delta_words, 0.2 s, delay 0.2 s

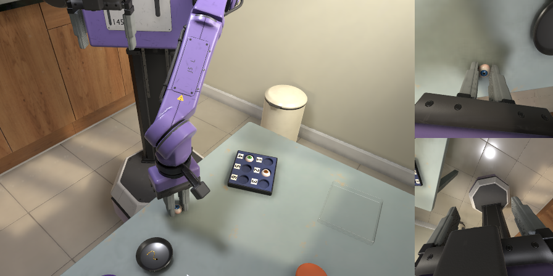R -210 263 646, 0 100 0, -100 0 4, 94. L -62 558 442, 0 100 1, -88 0 -47, 22. Camera 1331, 1 63 77, 100 -1 0

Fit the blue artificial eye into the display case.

R right 0 L right 32 up 32 away 17 cw 5 close 3
